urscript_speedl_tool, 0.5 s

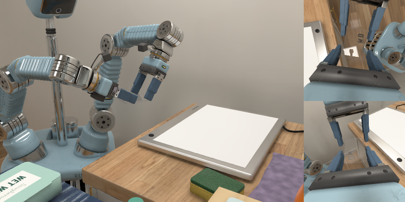R -82 264 870, 72 49 50, 56 0 -83, 67. L -34 265 903, -43 86 -29, -55 0 83, 78. Camera 365, 0 31 95, 100 0 0

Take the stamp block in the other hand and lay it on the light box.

speedl(in_tool([0.001, -0.001, 0.000, 0.00, -0.01, -0.01]), a=5) # right
rq_move(11) # right
speedl(in_tool([0.000, 0.000, 0.000, 0.00, 0.00, 0.00]), a=5) # left
rq_move(103) # left
